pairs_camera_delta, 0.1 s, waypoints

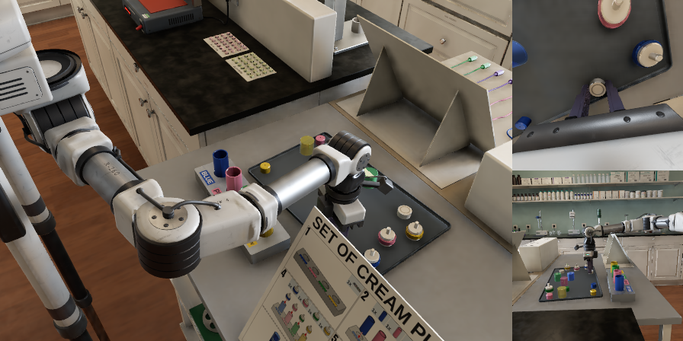R 169 134 991, 2 74 67, 32 63 -70, 28. Base. Camera 1654, -3 -74 -67

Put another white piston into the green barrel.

position x=-4 y=-35 z=-30 rotation rx=+0.0 ry=-0.1 rz=+0.1 grip=-10 | base forward=+0 left=+0 turn_left=+0.0
